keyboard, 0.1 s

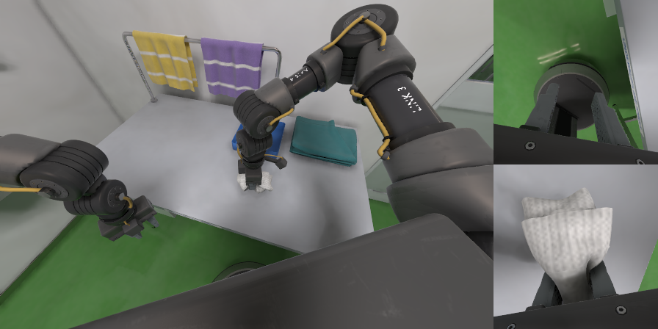R 19 501 310, 0 100 0, 4 0 -100, 27. L -303 513 153, -1 100 0, 76 1 65, 42. Base. Head -15 52. Camera 1398, 0 79 62, 100 0 0

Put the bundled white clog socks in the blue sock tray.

R> x1 B 0 0 2.8
